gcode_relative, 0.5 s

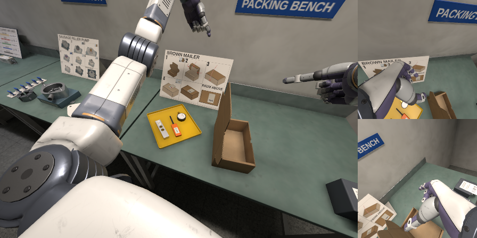R 554 -68 389, 48 60 -64, 64 -74 -21, 72, tips 15 -12 123, 15 105 124, 6 44 75, -10 41 66, -21 39 60. L 714 294 425, -13 -69 -71, -86 -28 42, 32, tips 15 -14 125, 15 -80 125, 6 -43 74, -10 -40 66, -21 -39 60. Base. Head 34 47. Camera 115 44 580, 56 37 -74, 55 -83 0

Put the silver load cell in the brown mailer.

T1 G91 G1 X0.0 Y0.0 Z0.0 A0.0 B0.0 C0.0 S72.1
T2 G91 G1 X0.0 Y0.0 Z0.0 A0.0 B0.0 C0.0 S32.1
M100 (base) -33.1 141.1 -3.2
